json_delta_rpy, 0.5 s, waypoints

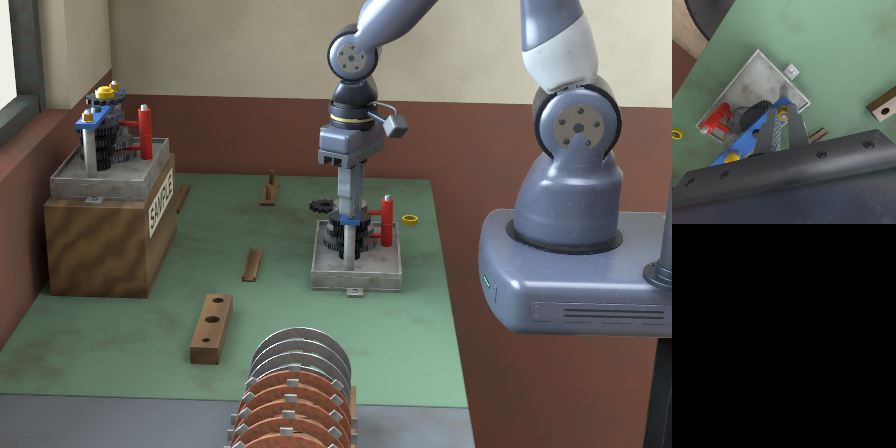R 364 -37 130, 0 0 -100, 48 88 0, 12. Camera 368 1437 669, 1 -93 -36, -100 -2 2

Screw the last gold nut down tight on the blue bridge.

{"arm": {"position": {"x": 0.4, "y": 0.2, "z": -1.1}, "rotation": {"roll": 0.2, "pitch": -0.2, "yaw": -45.5}, "grip": 0.02}}
